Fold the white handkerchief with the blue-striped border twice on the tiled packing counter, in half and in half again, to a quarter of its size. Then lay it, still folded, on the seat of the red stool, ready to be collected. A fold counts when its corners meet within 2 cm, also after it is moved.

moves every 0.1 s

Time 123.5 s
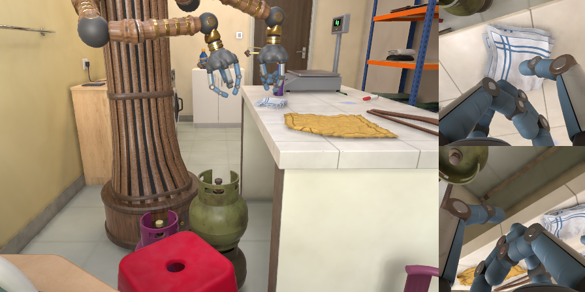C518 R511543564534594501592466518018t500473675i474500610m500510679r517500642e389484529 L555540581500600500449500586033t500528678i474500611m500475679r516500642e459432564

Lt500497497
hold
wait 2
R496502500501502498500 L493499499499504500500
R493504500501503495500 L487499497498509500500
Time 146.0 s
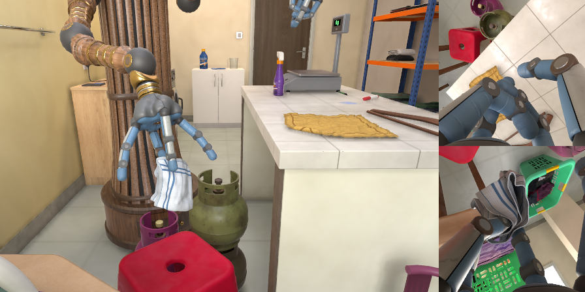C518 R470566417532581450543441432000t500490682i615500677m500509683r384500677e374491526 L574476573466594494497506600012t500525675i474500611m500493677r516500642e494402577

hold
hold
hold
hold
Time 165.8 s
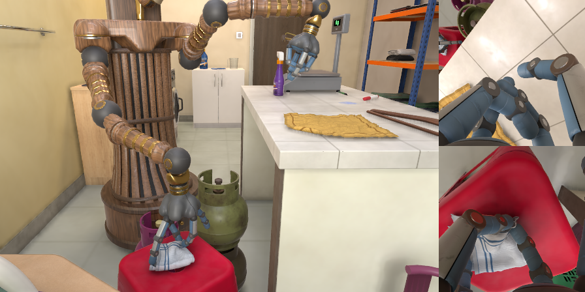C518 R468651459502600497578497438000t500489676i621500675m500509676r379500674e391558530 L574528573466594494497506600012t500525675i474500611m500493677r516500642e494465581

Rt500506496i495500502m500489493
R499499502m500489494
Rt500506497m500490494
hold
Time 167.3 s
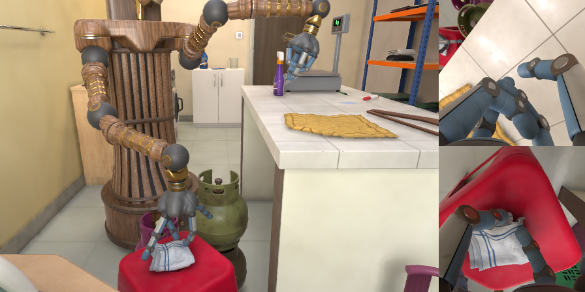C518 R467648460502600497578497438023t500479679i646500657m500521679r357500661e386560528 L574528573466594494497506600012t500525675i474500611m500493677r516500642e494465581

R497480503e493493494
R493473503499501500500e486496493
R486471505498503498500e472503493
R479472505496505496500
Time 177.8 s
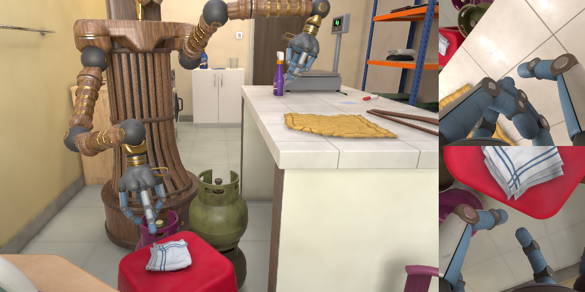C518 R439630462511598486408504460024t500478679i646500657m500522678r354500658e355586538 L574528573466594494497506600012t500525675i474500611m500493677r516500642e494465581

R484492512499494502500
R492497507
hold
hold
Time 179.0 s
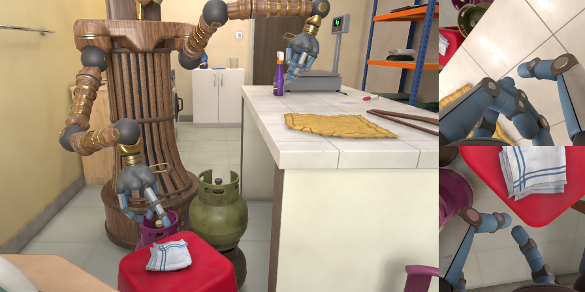C518 R439629461515598487429502430011t500484677i644500660m500515676r356500660e352585537 L574528573466594494497506600012t500525675i474500611m500493677r516500642e494465581

R505502494499485498500t500504499i496500503m500496498r504500503e499492493
R504504494499486499500t500497501i502500499m500504502r498500498e501493495
R504505494499486499500t500496502r497500498e502493495
R505507495499486499500
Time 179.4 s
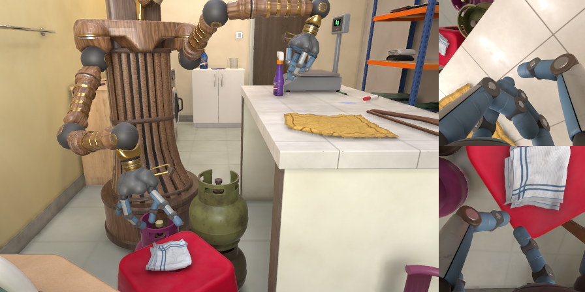C518 R441631458519598490446502416017t500481678i645500658m500518678r354500658e351582535 L574528573466594494497506600012t500525675i474500611m500493677r516500642e494465581

R505509494499486498500
R505514495499486498500
R504518495499486499500
R503522496499490499500
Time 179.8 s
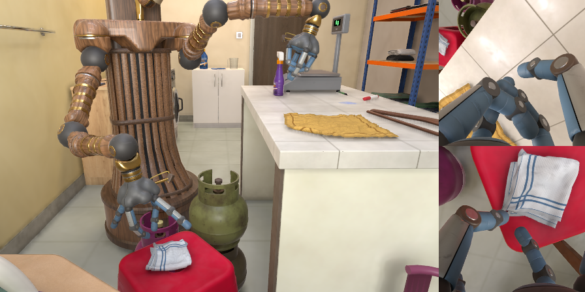C518 R443639455522597493465502406020t500480679i646500658m500520679r354500657e353580534 L574528573466594494497506600012t500525675i474500611m500493677r516500642e494465581

R502522497499494499500
R500518500
R499512501
R500509501 L499499501
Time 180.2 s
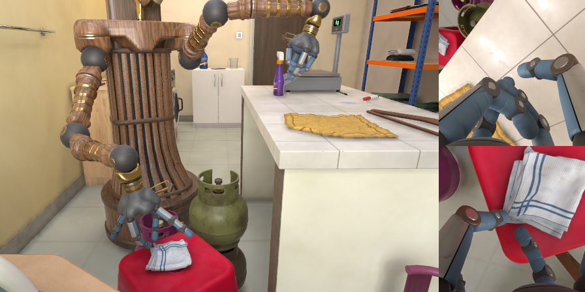C518 R444646455523597494469501405020t500480679i646500658m500520679r354500658e355581535 L574528573466594494497506600012t500525675i474500611m500493677r516500642e494465581

R500509501
R499510501e502499499
R500509501
R500504500
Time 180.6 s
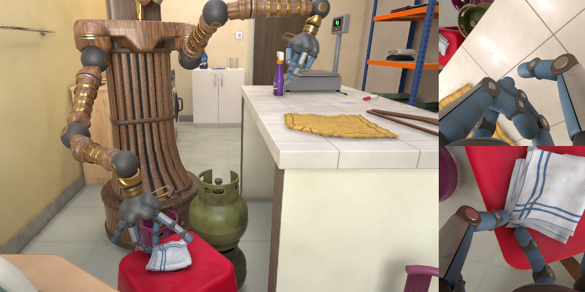C518 R444650455523597494469501405019t500481679i646500658m500519678r354500658e355582535 L574528573466594494497506600012t500525675i474500611m500493677r516500642e494465581

hold
hold
Rt500503500m500498500
Rt500504498m500495498r501500501
Rt500512493i494500505m500483490r504500504
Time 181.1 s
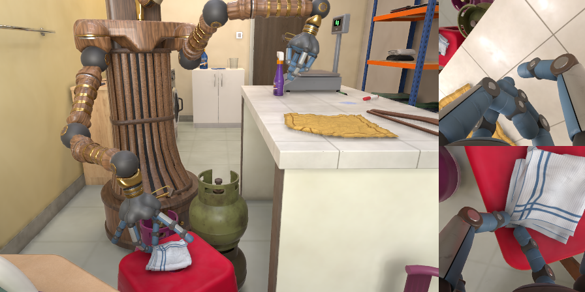C518 R444650455523597494469501405015t500483678i646500658m500517678r354500658e355582535 L574528573466594494497506600012t500525675i474500611m500493677r516500642e494465581

Rt500519488i492500506m500472482r507500506
Rt500515491i492500506m500478486r509500508
Rt500504498i492500506m500494497r510500508
Rt500501500i492500506m500499500r508500506
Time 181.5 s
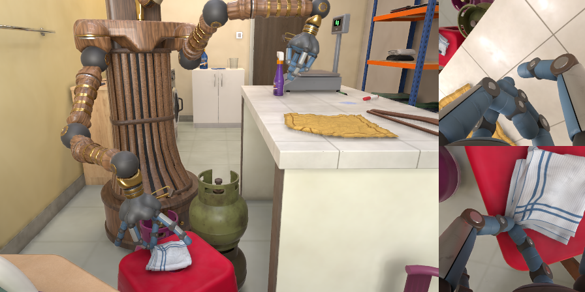C518 R444651455523597494469501405000t500491674i636500666m500506672r365500667e355582535 L574528573466594494497506600012t500525675i474500611m500493677r516500642e494465581

Rt500501500i492500505r507500505
Rt500501500i492500505m500500501
Rt500501500i492500505m500500501
R499498501t500498500i497500502m500503501r499500499
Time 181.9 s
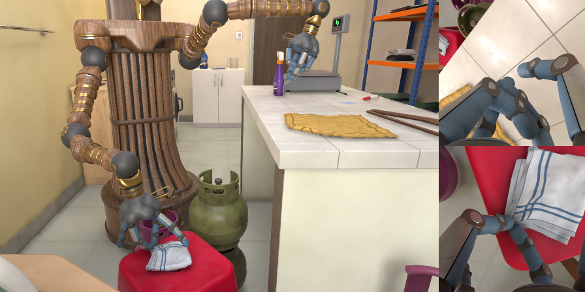C518 R444651455523597494469501405000t500490675i626500672m500507673r370500671e355582535 L574528573466594494497506600012t500525675i474500611m500493677r516500642e494465581

R499497501t500488502i508500495m500513503r493500495
R500496501t500482503i516500489m500524505r492500494
R500495500t500479503i516500489m500525505r491500493
R500494500t500486502i512500491m500517503r494500495
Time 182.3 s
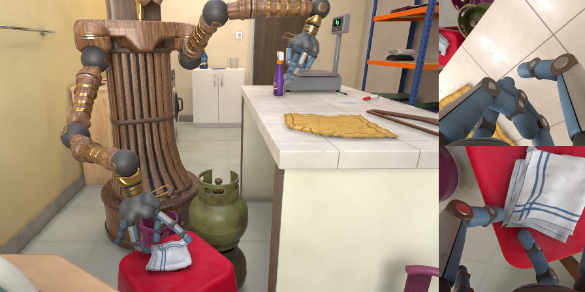C518 R444649455523597494469501405041t500469678i641500662m500530678r364500666e355582535 L574528573466594494497506600012t500525675i474500611m500493677r516500642e494465581

R500494501i507500494r493500495
R499492501
R499488500r495500496
R500483500r494500495
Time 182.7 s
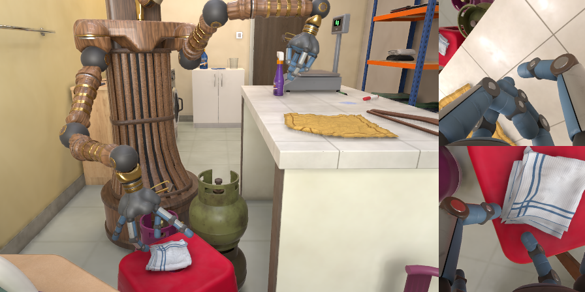C518 R444646455523597493469501405050t500465679i646500658m500535679r358500661e354581535 L574528573466594494497506600012t500525675i474500611m500493677r516500642e494465581

R500478501
R499472503499498501500
R497467506497496501500
R496469512495494502500e489497498
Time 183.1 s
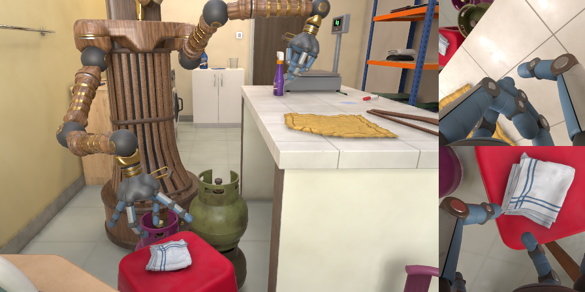C518 R443633457523597491472498404050t500465679i646500657m500535679r354500658e352580533 L574528573466594494497506600012t500525675i474500611m500493677r516500642e494465581

R495476517493492503500e486501501
R494483519492490504500
R493489519493490504500
R495493516494492503500
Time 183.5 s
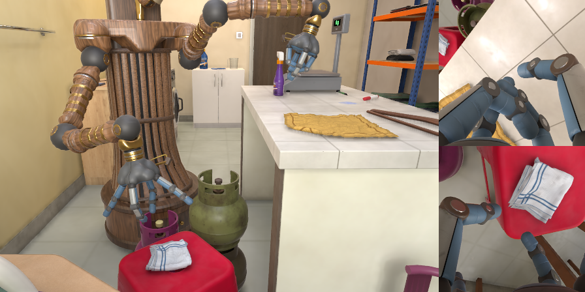C518 R440626464520596482487485402050t500465679i646500657m500535679r354500658e345582535 L574528573466594494497506600012t500525675i474500611m500493677r516500642e494465581

R496497513495494503500
R497499508497496502500
R499499503
hold
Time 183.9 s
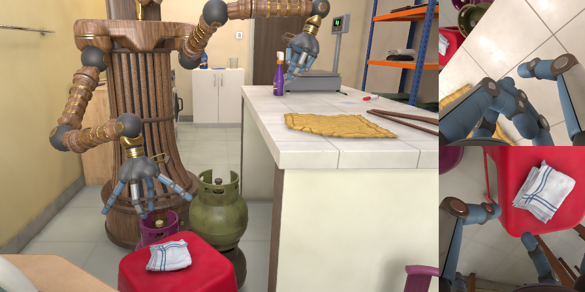C518 R439626467518596479492481402050t500465679i646500657m500535679r354500658e342584537 L574528573466594494497506600012t500525675i474500611m500493677r516500642e494465581

hold
hold
hold
hold
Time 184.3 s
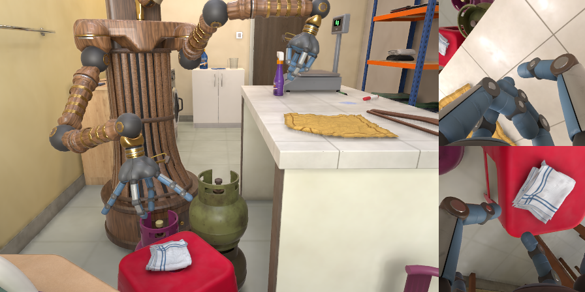C518 R439626467518596480492481402050t500465679i646500657m500535679r354500658e342584537 L574528573466594494497506600012t500525675i474500611m500493677r516500642e494465581

hold
hold
hold
hold
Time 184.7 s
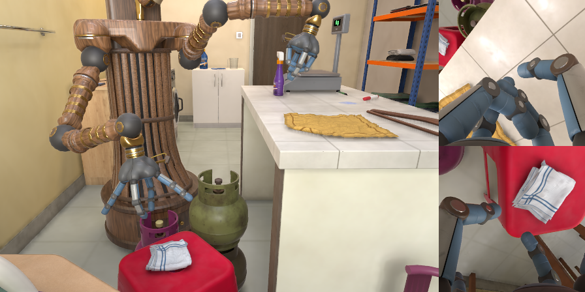C518 R439626467518596480492481402050t500465679i646500657m500535679r354500658e342584537 L574528573466594494497506600012t500525675i474500611m500493677r516500642e494465581

done
